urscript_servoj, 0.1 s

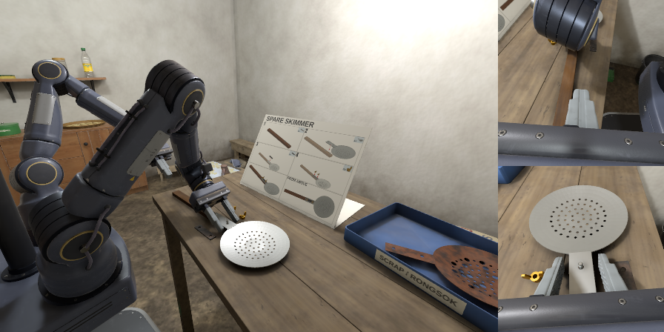R joints 0 40 17 116 -73 92 -19, 382 -299 19, -6 -81 -58, -100 7 0, 46. L joints 10 24 26 119 40 40 70, 371 -19 101, -3 -82 -57, -100 4 0, 0. Torso joints 388. Base. Camera 10 -726 400, 69 63 -35, 66 -75 -3
servoj([-0.0048, 0.6962, 0.2913, 2.0274, -1.2744, 1.6022, -0.3383]) # right
rq_move(147) # right
servoj([0.1666, 0.4158, 0.4489, 2.0742, 0.6972, 0.6939, 1.2276]) # left
rq_move(255) # left
set_torso([0.388])
set_base([0.000, 0.000, 0.0000])

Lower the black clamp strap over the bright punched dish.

servoj([-0.0094, 0.6797, 0.2961, 2.0278, -1.2646, 1.6106, -0.3507]) # right
set_base([0.000, 0.000, 0.0004])
